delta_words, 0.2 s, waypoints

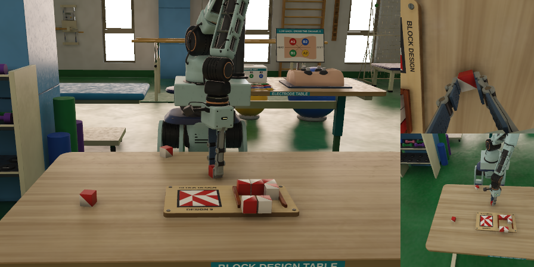R 49 413 1190, 0 100 0, -39 0 92, 31. Base. Camera 446, 0 26 97, 100 -1 0

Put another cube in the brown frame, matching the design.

R right 0 tipaway 0 close 11
